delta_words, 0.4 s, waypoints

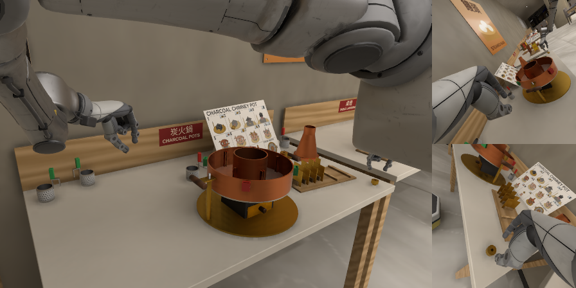R 693 499 1158, -1 100 0, -98 -1 17, 26, tips 14 21 134, 16 80 135, 7 47 80, -11 43 71. L -205 258 706, 21 91 37, -45 42 -78, 8, tips 16 -33 134, 17 -67 136, 7 -47 80, -11 -43 71. Base. Camera 577, 1 34 94, 100 -3 0

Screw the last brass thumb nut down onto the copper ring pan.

R left 3 down 57 near 2 ccw 1 open 1t500500500i500500500m500501499r500500500 L near 1 tipaway 0 close 1t500500500i500500500m500500500r500500500 B500500500
